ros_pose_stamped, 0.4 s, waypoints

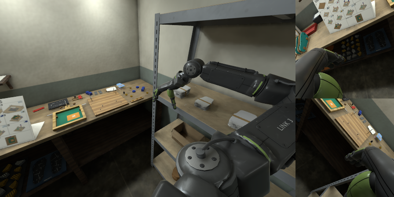R 275 -502 1104, 0 0 -100, 100 0 0, 96, tips 15 -12 123, 21 106 124, 4 106 125, -13 107 122, -28 104 102. L 552 206 1077, 0 0 -100, -100 0 0, 96, tips 15 12 123, 21 -106 124, 4 -106 125, -13 -107 122, -28 -104 102. Base. Head -54 31. Camera 73 -75 1418, 50 -69 -52, -81 -58 0
right_pose: {position: {x: 0.2749, y: -0.5017, z: 1.1040}, orientation: {x: -0.707, y: -0.707, z: 0.000, w: 0.000}}
right_gripper: {position: 0.0960}
right_thumb: {thumb_x: 0.0149, thumb_y: -0.0120, thumb_z: 0.1231}
right_index: {index_x: 0.0211, index_y: 0.1056, index_z: 0.1242}
right_middle: {middle_x: 0.0039, middle_y: 0.1063, middle_z: 0.1253}
right_ring: {ring_x: -0.0126, ring_y: 0.1067, ring_z: 0.1216}
right_little: {little_x: -0.0282, little_y: 0.1044, little_z: 0.1022}
left_pose: {position: {x: 0.5520, y: 0.2062, z: 1.0769}, orientation: {x: 0.707, y: -0.707, z: 0.000, w: 0.000}}
left_gripper: {position: 0.0960}
left_thumb: {thumb_x: 0.0150, thumb_y: 0.0120, thumb_z: 0.1231}
left_index: {index_x: 0.0211, index_y: -0.1056, index_z: 0.1242}
left_middle: {middle_x: 0.0040, middle_y: -0.1062, middle_z: 0.1253}
left_ring: {ring_x: -0.0126, ring_y: -0.1069, ring_z: 0.1215}
left_little: {little_x: -0.0282, little_y: -0.1044, little_z: 0.1022}
base: {forward: 0.0000, left: 0.0000, turn_left: 0.000}
head: {pan: -0.949, tilt: 0.549}

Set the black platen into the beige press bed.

right_pose: {position: {x: 0.2776, y: -0.5022, z: 1.1040}, orientation: {x: -0.707, y: -0.707, z: -0.001, w: 0.001}}
left_pose: {position: {x: 0.5532, y: 0.2046, z: 1.0769}, orientation: {x: 0.707, y: -0.707, z: -0.001, w: 0.000}}
base: {forward: 0.0339, left: 0.1033, turn_left: 0.002}
